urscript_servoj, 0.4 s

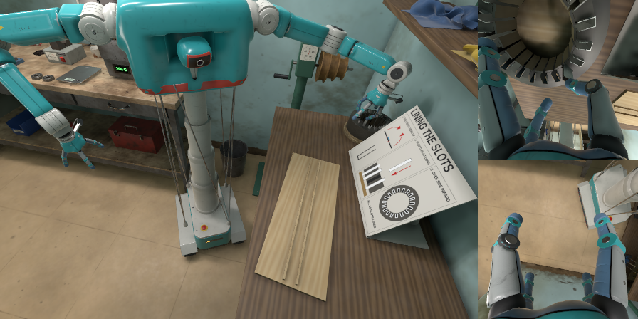R joints -11 91 -48 120 65 -51 8, 102 -485 918, -25 2 -97, 87 45 -21, 126, tips 0 -73 123, 72 0 123, 0 72 123, -72 0 123. L joints -2 74 2 60 -100 94 -8, 242 715 1029, -15 -16 -98, 91 36 -20, 33, tips 0 23 123, 96 0 108, 0 -23 123, -96 0 108. Torso joints 652. Base. Camera 933 -71 1605, -67 21 -71, 26 96 3
servoj([-0.1983, 1.5935, -0.8435, 2.1025, 1.1335, -0.8980, 0.1469]) # right
rq_move(0) # right
set_thumb([0.000, -0.073, 0.123]) # right
set_index([0.072, 0.000, 0.123]) # right
set_middle([0.000, 0.072, 0.123]) # right
set_ring([-0.072, 0.000, 0.123]) # right
servoj([-0.0407, 1.2893, 0.0407, 1.0555, -1.7519, 1.6476, -0.1375]) # left
rq_move(188) # left
set_thumb([0.000, 0.023, 0.123]) # left
set_index([0.096, 0.000, 0.108]) # left
set_middle([0.000, -0.023, 0.123]) # left
set_ring([-0.096, 0.000, 0.108]) # left
set_torso([0.652])
set_base([0.000, 0.000, 0.0000])

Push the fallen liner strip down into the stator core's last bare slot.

servoj([-0.0131, 1.2564, 0.0050, 1.0133, -1.7754, 1.6125, -0.1598]) # left
set_thumb([0.000, 0.024, 0.123]) # left
set_ring([-0.096, 0.000, 0.109]) # left
set_base([0.000, 0.000, -0.0001])
